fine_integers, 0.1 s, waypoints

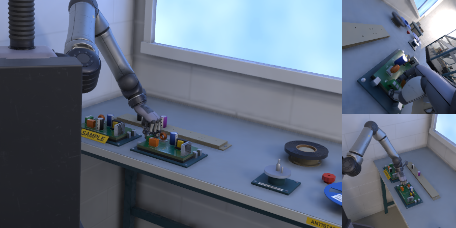R 258 -444 39, 0 0 -100, -81 -58 0, 10, tips 13 23 104, 13 53 105, 6 38 53, -8 36 47. Base. Camera -1438 174 715, 88 -36 -31, -36 -93 6
25816,-44436,3853,-27878,14363,-2,995,1332,2295,10405,1331,5349,10537,551,3752,5272,-837,3560,4681,0,0,0

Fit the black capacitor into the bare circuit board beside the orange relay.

25810,-44445,4268,-28008,14138,-20,1391,1283,1852,10404,1278,6055,10538,551,3551,5733,-836,3402,5142,4,-46,0
